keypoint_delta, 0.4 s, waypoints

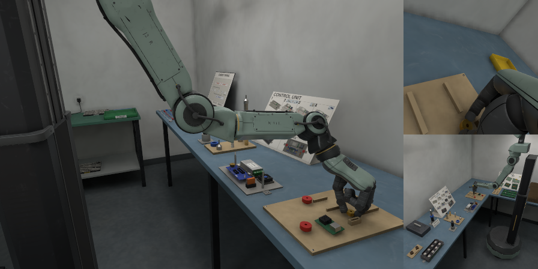R 404 425 652, 0 100 0, 75 0 -67, 6, tips 20 38 148, 21 72 150, 8 53 82, -13 49 73. Base. Camera 1255, -1 27 96, 100 5 0

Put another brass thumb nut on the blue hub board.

R498484502504501495496501503t500512497i501488497m500501495r500502495 B500500500
